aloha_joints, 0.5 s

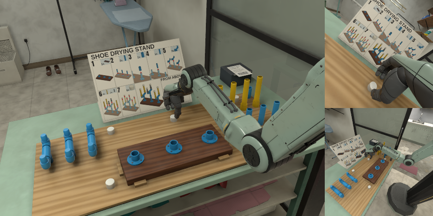R joints 2 20 85 -3 -63 5, 739 -14 62, 9 -1 -100, 99 -11 9, 43, tips 19 25 148, 31 87 149, 9 87 150, -13 48 79. Torso joints 719. Base. Camera -80 436 695, 75 -37 -55, -47 -88 -6
[0.033, 0.350, 1.489, -0.059, -1.102, 0.080, 0.37, 0.019, 0.025, 0.148, 0.031, 0.087, 0.149, 0.009, 0.087, 0.150, -0.013, 0.048, 0.079, 0.719, 0.000, 0.000, 0.000]

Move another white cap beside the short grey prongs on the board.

[0.030, 0.343, 1.444, -0.064, -1.051, 0.088, 0.30, 0.019, 0.030, 0.148, 0.031, 0.082, 0.149, 0.009, 0.081, 0.150, -0.013, 0.048, 0.079, 0.719, 0.000, 0.000, 0.000]
